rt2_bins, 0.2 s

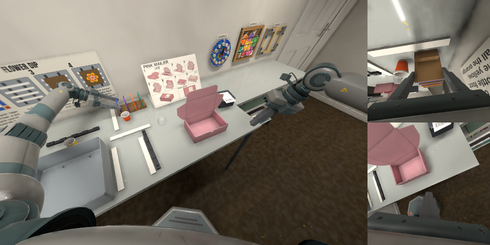R 546 -272 988, 9 34 -94, 3 -94 -34, 0. L 730 528 877, 43 -63 -65, 82 57 0, 89. Base. Camera 134 9 1413, 66 7 -75, 11 -99 0

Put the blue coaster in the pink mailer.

0 128 128 128 128 128 128 255 128 128 129 128 128 128 93 128 128 128
